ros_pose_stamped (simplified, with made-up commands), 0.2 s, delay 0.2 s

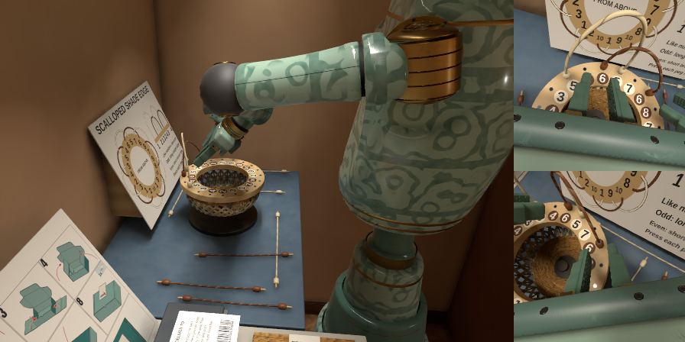R 537 -109 176, 38 60 -70, 84 -54 0, 23. L 513 10 192, 67 14 -73, 23 -97 3, 23. Base. Camera 92 882 651, 26 -85 -46, -95 -30 3
right_pose: {position: {x: 0.5372, y: -0.1092, z: 0.1760}, orientation: {x: -0.808, y: -0.443, z: -0.340, w: 0.187}}
right_gripper: {position: 0.0232}
left_pose: {position: {x: 0.5126, y: 0.0100, z: 0.1920}, orientation: {x: -0.924, y: -0.115, z: -0.364, w: 0.030}}
left_gripper: {position: 0.0232}
base: {forward: 0.0000, left: 0.0000, turn_left: 0.000}

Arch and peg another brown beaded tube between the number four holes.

right_pose: {position: {x: 0.5349, y: -0.1109, z: 0.1785}, orientation: {x: -0.808, y: -0.443, z: -0.339, w: 0.189}}
right_gripper: {position: 0.0236}
left_pose: {position: {x: 0.4693, y: 0.0313, z: 0.2302}, orientation: {x: -0.964, y: -0.139, z: -0.224, w: 0.009}}
left_gripper: {position: 0.0236}
